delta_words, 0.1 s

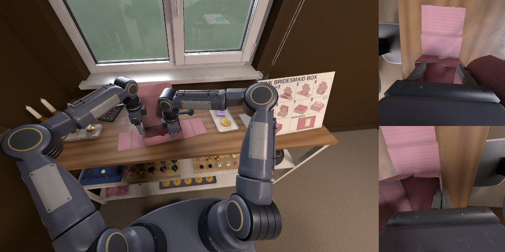R -80 567 420, -1 100 0, 24 1 -97, 2. L -243 543 455, 2 100 -5, -24 6 97, 80. Base. Head -14 50. Camera 624, 0 77 64, 100 0 0

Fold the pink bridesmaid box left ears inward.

R right 1 down 10 away 1 cw 1 open 2 L right 3 down 10 near 14 close 1 B500500500
